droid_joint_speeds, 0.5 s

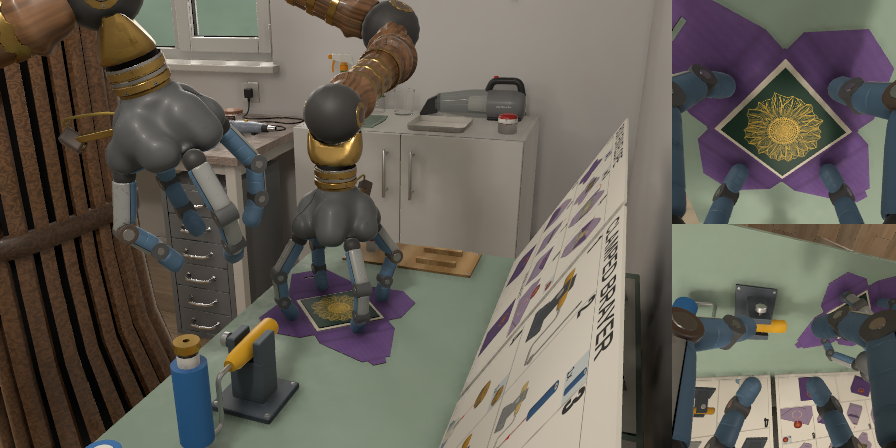R joints 79 59 -88 130 71 -94 -15, 538 -279 205, 15 27 -95, 44 84 31, 80, tips 0 -50 179, 50 0 179, 0 50 179, -50 0 179. L joints 23 66 -104 100 63 -82 -49, 567 -38 19, 0 0 -100, 65 76 0, 123, tips 0 69 179, 74 0 178, 0 -73 178, -73 0 178. Torso joints 416. Base. Camera 1005 -828 475, -46 82 -35, 88 48 -2

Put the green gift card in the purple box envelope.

[0.00, 0.00, 0.00, 0.00, 0.00, 0.00, 0.00, 0.59, 0.000, 0.000, 0.000, 0.000, 0.000, 0.000, 0.000, 0.000, 0.000, 0.000, 0.000, 0.000, 0.09, 0.02, 0.07, 0.01, 0.13, 0.01, -0.14, 0.38, 0.000, 0.000, 0.000, -0.011, 0.000, 0.000, 0.000, 0.009, 0.001, 0.008, 0.000, 0.001, 0.000, 0.000, 0.000, 0.000]
